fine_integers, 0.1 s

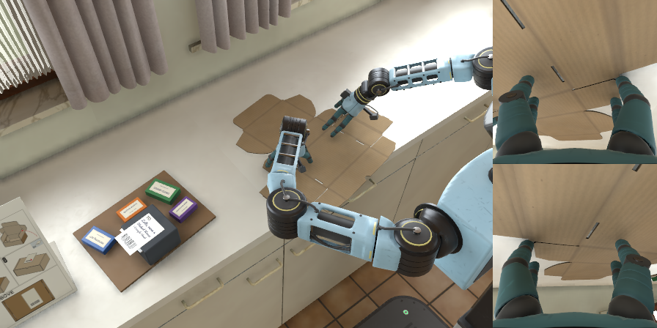R 642 -100 27, 42 32 -85, -49 87 8, 112, tips 19 -67 131, 19 66 131, -19 66 131, -19 -66 131. L 586 149 23, 24 -15 -96, 26 96 -8, 112, tips 19 66 131, 19 -66 131, -19 -66 131, -19 66 131. Base. Camera -144 752 1119, 56 -34 -76, -57 -82 -5
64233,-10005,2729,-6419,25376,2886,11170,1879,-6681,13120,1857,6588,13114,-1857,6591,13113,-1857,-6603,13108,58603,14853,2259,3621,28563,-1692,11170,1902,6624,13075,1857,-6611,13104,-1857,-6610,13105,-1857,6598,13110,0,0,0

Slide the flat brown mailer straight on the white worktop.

59679,-11304,2407,-6491,26656,2747,11170,2008,-6346,13245,1857,6567,13123,-1857,6567,13123,-1857,-6567,13123,56332,13983,1988,4732,28530,-1985,10124,1980,6081,13262,1857,-6609,13104,-1857,-6609,13104,-1857,6604,13106,10,-12,1
